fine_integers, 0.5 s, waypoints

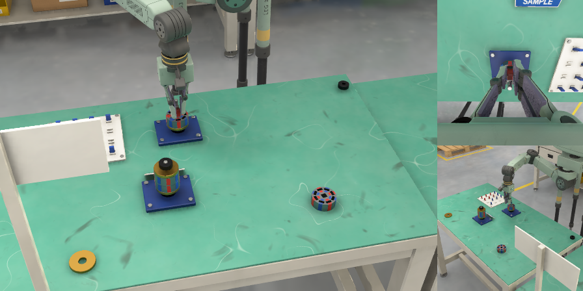R 588 -229 107, 0 0 -100, -1 -100 0, 12. Base. Camera 1831 -388 1088, -73 16 -67, 21 98 0
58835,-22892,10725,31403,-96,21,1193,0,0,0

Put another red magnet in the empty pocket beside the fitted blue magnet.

58835,-22892,8325,31440,-226,10,713,-53,9,-1
